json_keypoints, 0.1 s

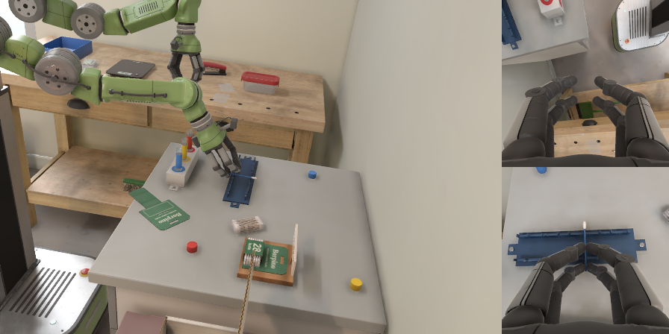R 710 -48 43, 58 1 -82, 0 -100 -2, 0, tips 18 -6 147, 18 8 147, -18 8 147, -18 -8 147. L 496 245 176, 8 -14 -99, -97 22 -10, 25, tips 18 21 147, 18 -20 147, -18 -20 147, -18 20 147. Base. Camera 831 -1124 679, -5 87 -50, 99 13 11
{"right": {"points": [641.1, -49.6, 141.3, 710.4, -38.1, 43.6, 710.3, -58.1, 43.2], "thumb": [18.5, -5.9, 146.6], "index": [18.4, 8.2, 146.5], "middle": [-18.4, 8.3, 147.3], "ring": [-18.4, -7.5, 147.0]}, "left": {"points": [487.1, 261.3, 294.6, 474.3, 249.9, 173.8, 517.9, 239.8, 178.5], "thumb": [18.4, 20.7, 146.6], "index": [18.4, -20.3, 146.9], "middle": [-18.4, -20.3, 146.9], "ring": [-18.4, 20.2, 146.9]}, "base": [0.0, 0.0, 0.000]}

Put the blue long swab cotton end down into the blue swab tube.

{"right": {"points": [632.1, -52.7, 167.3, 704.6, -42.8, 71.7, 701.7, -62.5, 69.6], "thumb": [18.5, -5.3, 146.8], "index": [18.4, 7.4, 146.6], "middle": [-18.4, 5.6, 146.3], "ring": [-18.4, -5.4, 146.0]}, "left": {"points": [486.7, 261.2, 294.8, 473.7, 249.8, 173.9, 517.8, 239.5, 178.7], "thumb": [18.4, 20.6, 146.7], "index": [18.4, -20.7, 147.0], "middle": [-18.4, -20.7, 147.0], "ring": [-18.4, 20.6, 147.0]}}
